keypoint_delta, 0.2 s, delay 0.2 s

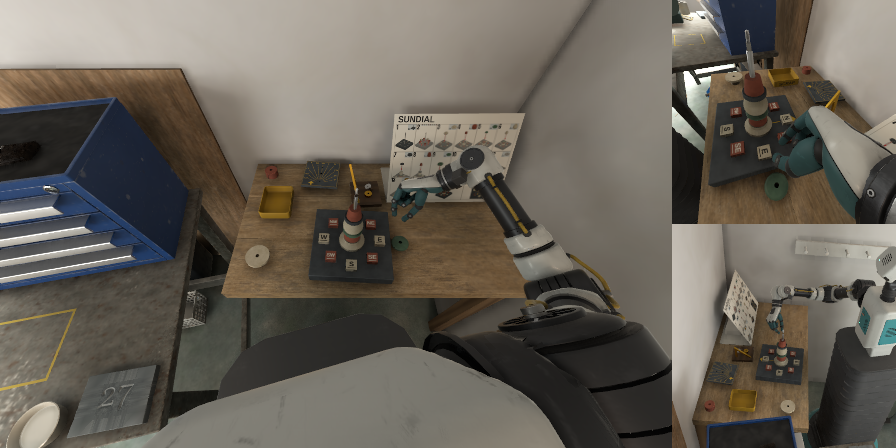R 181 529 397, -30 87 -40, -80 0 61, 6, tips 15 31 124, 15 61 126, 7 43 74, -10 40 66, -21 39 59. Base. Camera 679, 0 82 57, 100 0 0

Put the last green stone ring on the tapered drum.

R500500500495501504505501497t500507500i502490500m500500500r500500500l500500500 B500500500
